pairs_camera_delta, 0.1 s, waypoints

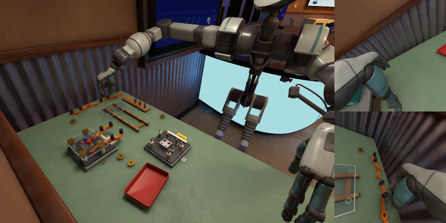R -409 -135 1132, -5 83 55, -98 7 -20, 20, tips 21 30 154, 23 87 156, 9 54 92. L 297 183 392, -5 83 56, 55 -45 71, 119, tips 21 14 152, 30 -130 154, 6 -130 154. Base. Camera 600, 4 -83 -56

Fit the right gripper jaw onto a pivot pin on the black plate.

R: position x=+0 y=+1 z=+0 rotation rx=+0.1 ry=+0.2 rz=-0.7 grip=+99 thumb thumb_x=+0 thumb_y=-44 thumb_z=-2 index index_x=+10 index_y=+42 index_z=-2 middle middle_x=+0 middle_y=+71 middle_z=+62 | L: position x=-1 y=+0 z=+0 rotation rx=+0.1 ry=+0.1 rz=-0.4 | base forward=-1 left=+0 turn_left=+0.0
